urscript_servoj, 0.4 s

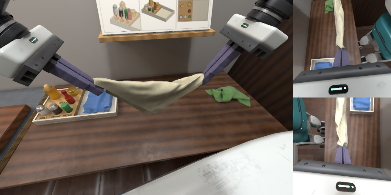R joints 125 82 -95 119 122 -95 -29, 345 -291 1080, 10 36 -93, 95 -30 -2, 2. L joints 77 33 -46 106 -75 97 -22, 397 37 1087, -8 -57 -82, -99 13 0, 2. Torso joints 335. Base. Head -19 49. Camera 144 -25 1302, 62 -21 -75, -32 -95 0
servoj([2.1835, 1.4389, -1.6514, 2.0764, 2.1257, -1.6635, -0.4981]) # right
rq_move(251) # right
servoj([1.3494, 0.5713, -0.8050, 1.8565, -1.3034, 1.6851, -0.3852]) # left
rq_move(251) # left
set_torso([0.335])
set_base([0.000, 0.000, 0.0000])
set_head([-0.3285, 0.8497])

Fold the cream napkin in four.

servoj([2.1439, 1.5134, -1.6638, 2.1252, 2.0926, -1.6560, -0.5692]) # right
rq_move(254) # right
servoj([1.3109, 0.5640, -0.8413, 1.9150, -1.3505, 1.6543, -0.3700]) # left
rq_move(245) # left
set_base([0.000, 0.000, 0.0005])
set_head([-0.3265, 0.8497])
